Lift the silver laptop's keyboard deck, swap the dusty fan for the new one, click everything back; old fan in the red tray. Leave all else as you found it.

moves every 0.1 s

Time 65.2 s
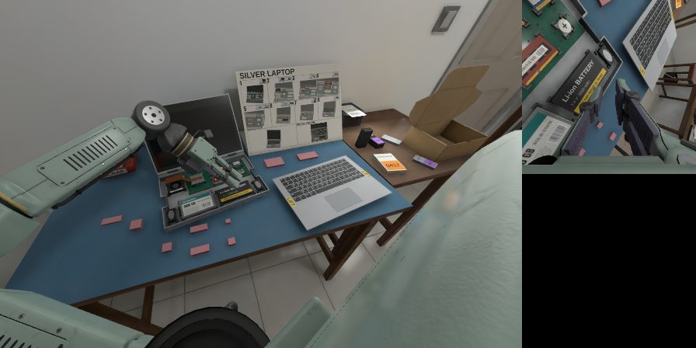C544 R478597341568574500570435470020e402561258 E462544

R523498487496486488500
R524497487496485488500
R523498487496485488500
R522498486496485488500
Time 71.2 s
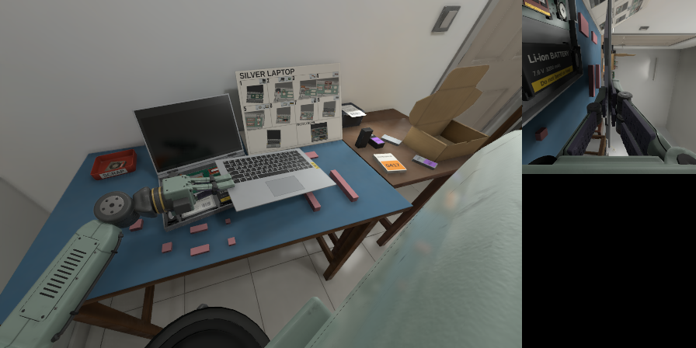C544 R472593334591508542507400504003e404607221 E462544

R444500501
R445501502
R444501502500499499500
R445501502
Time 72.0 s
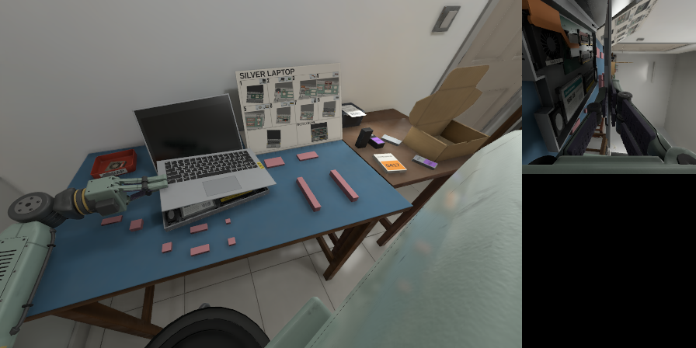C544 R429594334590508543508400504003e403605223 E462544

R481499501
R494499501
hold
hold
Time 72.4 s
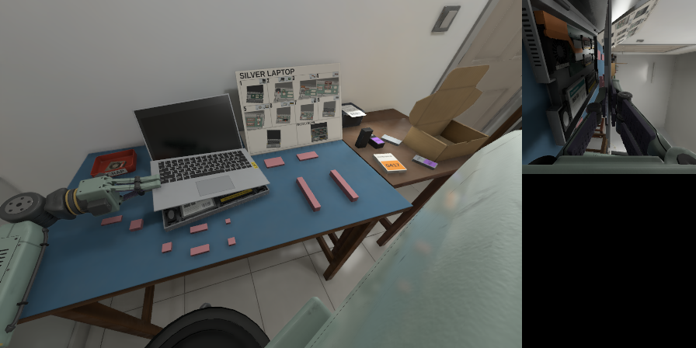C544 R426594334590509544508400504003e403604225 E462544

R501506500500499501500
R501513500499499503500
R500515500497500506500
R499513500495501510500
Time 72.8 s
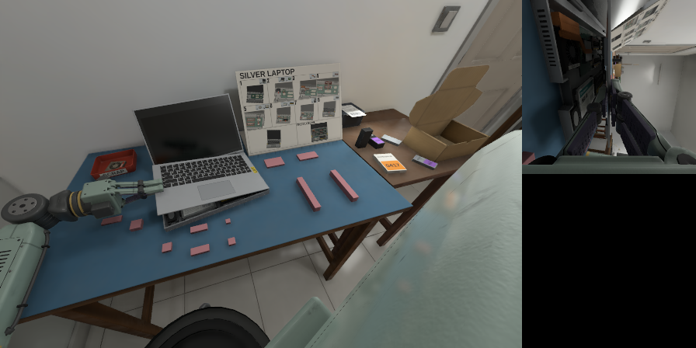C544 R426599335588516544514401507003e403604224 E462544

R499514499493500514500
R499515499491500518500
R498517499488500521500
R498516499488500521500
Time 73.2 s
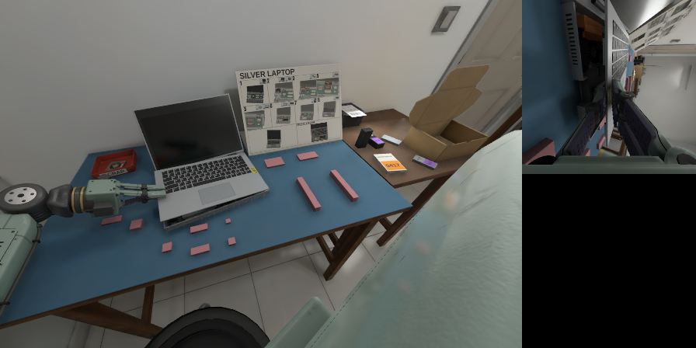C544 R425604334582538542535408516009e401595223 E462544

R499515500489500520500e495457503
R499514500490501518500e496460505
R500513500492501513500
R500513500494500509509
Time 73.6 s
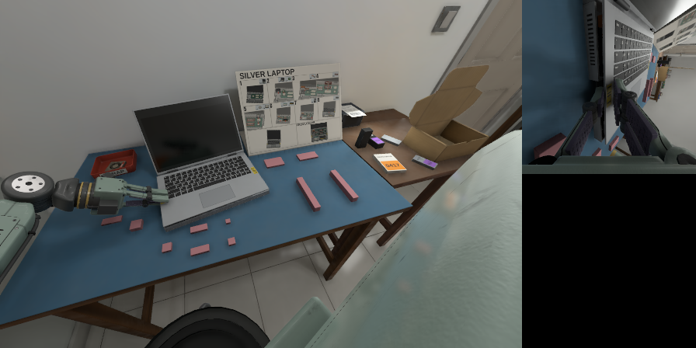C544 R424610334574556538550417524014e400584223 E462544

R501508500
hold
hold
hold
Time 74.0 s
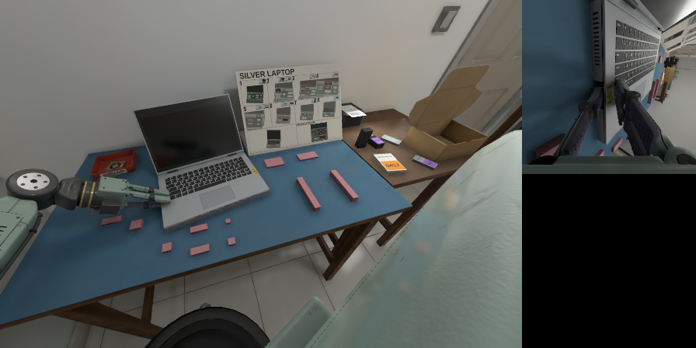C544 R424611334572559536553420526021e400582224 E462544

hold
R492499496
R484495492
R484485492500500501500
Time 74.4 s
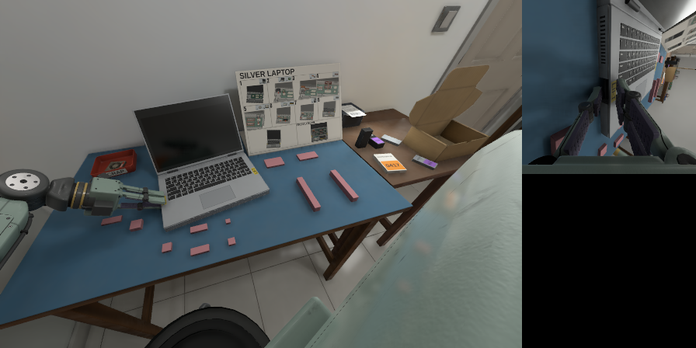C544 R420610332572560536554420527022e400581223 E462544

R492477496499500502478
R505477501498500505500
R517483506496500508500
R532491512494500512500
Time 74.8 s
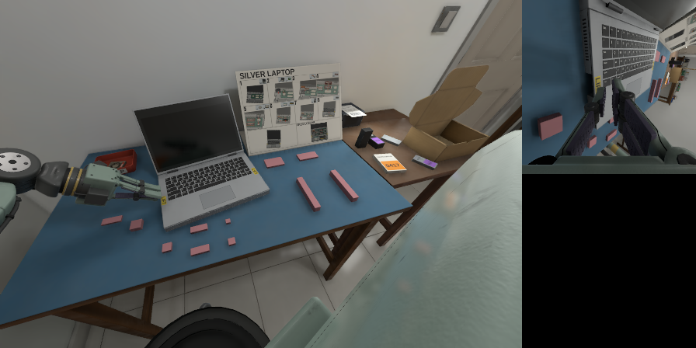C544 R424601333566568533561427530005e400573224 E462544

R542495516492500515500
R547498518491500517500
R548498518492500518500
R549498518492500518500e511457541
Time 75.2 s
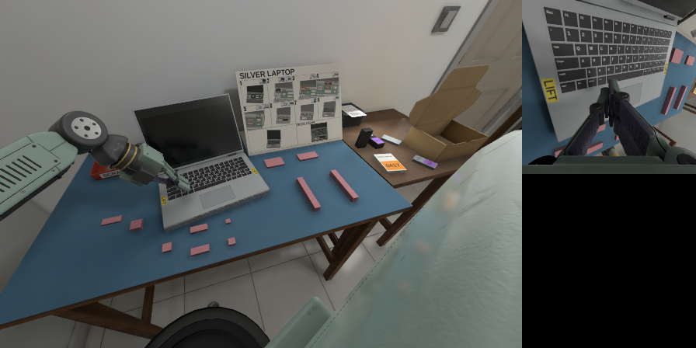C544 R444600341546586523577449538000e403553235 E462544

R546498517492500517500e508477548
R541503516492500515500e506491550
R534509514494499513500e505502547
R523515509496500509500e500513534
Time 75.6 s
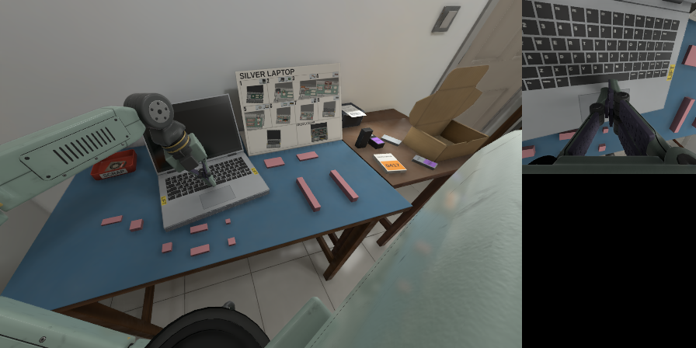C544 R460602347526596513586471543000e405547255 E462544

R510518503498500504500e496521518
R503517501e495518507
R501514501
R500513500
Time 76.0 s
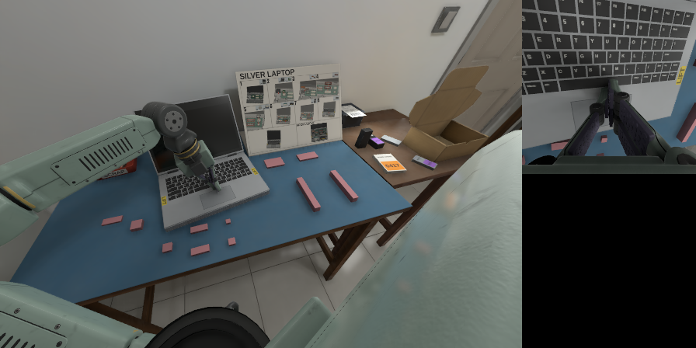C544 R462608348524596512586473543000e404554261 E462544

R500516500
R500517500
R500515500
R500510500
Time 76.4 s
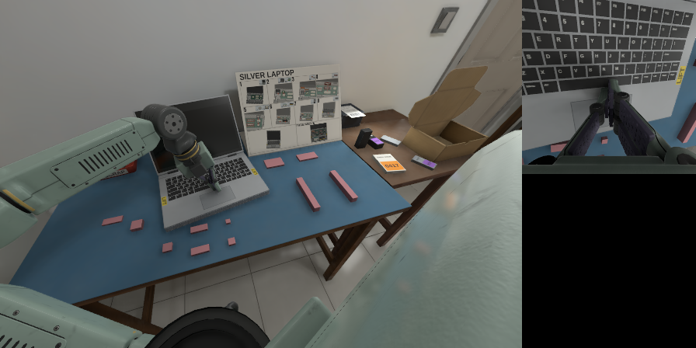C544 R461609348525596513586472543000e404555261 E462544

R500503501
R500497501
R500492500
R500492500
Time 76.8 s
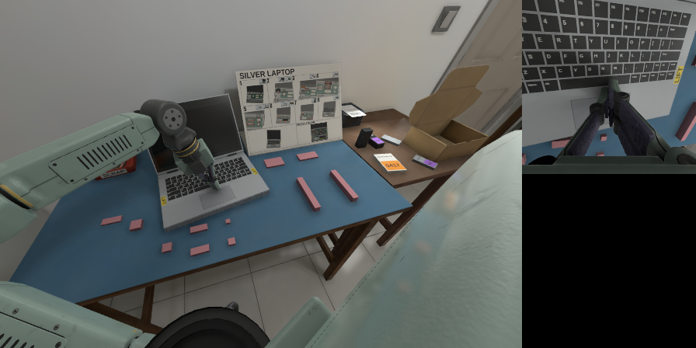C544 R462606347525596512586473543000e404553260 E462544

hold
hold
hold
R499490499500500500540
R498480497500500500540
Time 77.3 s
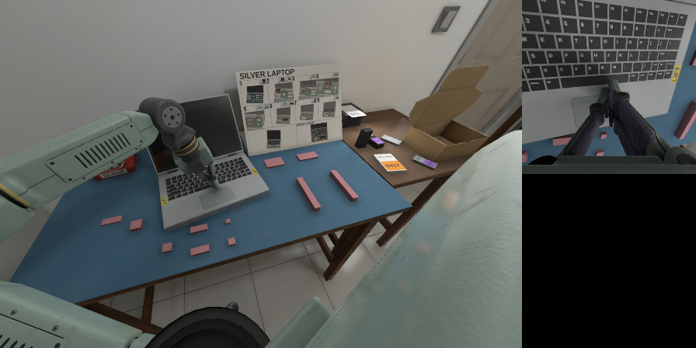C544 R462605347525596512586473543000e405552260 E462544

R494473489500500500540
R490471480500500500540
R486470472500500500540
R485469470500500500540
